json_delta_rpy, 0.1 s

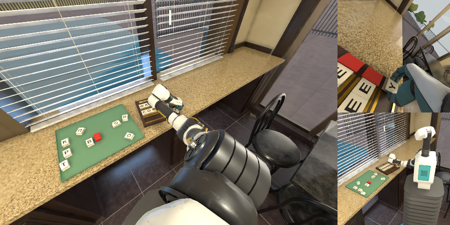R 359 -634 37, -1 0 -100, -55 -83 1, 29, tips 14 25 124, 23 69 125, 6 69 125, -10 43 56, -22 42 51. Base. Head -56 46. Camera 37 -73 676, 39 -57 -72, -83 -56 0

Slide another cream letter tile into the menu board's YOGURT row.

{"arm": {"position": {"x": 0.1, "y": -0.3, "z": -0.1}, "grip": 0.15}}
